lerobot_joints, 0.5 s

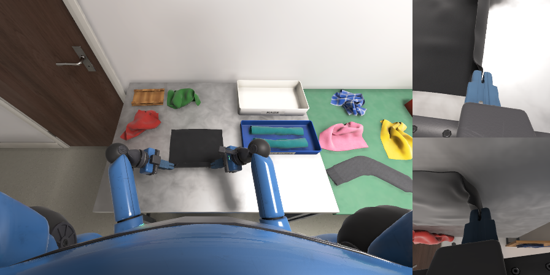R joints -7 -9 113 39 -94 94, 383 -38 45, 4 64 -77, -98 -11 -14, 2. L joints 17 -9 112 44 -107 -98, 379 154 44, 7 -67 -74, -99 1 -10, 2. Torso joints 726. Base. Head 0 60. Camera 97 0 785, 50 0 -87, 0 -100 0
{"right_j1.pos": -6.7, "right_j2.pos": -9.0, "right_j3.pos": 112.9, "right_j4.pos": 39.3, "right_j5.pos": -94.3, "right_j6.pos": 94.0, "right_grip.pos": 3, "left_j1.pos": 17.3, "left_j2.pos": -9.2, "left_j3.pos": 111.8, "left_j4.pos": 43.6, "left_j5.pos": -106.7, "left_j6.pos": -98.5, "left_grip.pos": 2, "t1.pos": 726.4, "forward.pos": 0.0, "left.pos": 0.0, "turn_left.pos": 0.0, "pan.pos": -0.1, "tilt.pos": 60.2}

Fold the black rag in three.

{"right_j1.pos": -6.1, "right_j2.pos": -3.8, "right_j3.pos": 106.8, "right_j4.pos": 39.2, "right_j5.pos": -94.4, "right_j6.pos": 100.0, "right_grip.pos": 0, "left_j1.pos": 15.6, "left_j2.pos": -3.9, "left_j3.pos": 105.9, "left_j4.pos": 43.1, "left_j5.pos": -105.6, "left_j6.pos": -87.8, "left_grip.pos": 1, "t1.pos": 726.4, "forward.pos": 0.0, "left.pos": 0.0, "turn_left.pos": 0.0, "pan.pos": -0.1, "tilt.pos": 60.2}
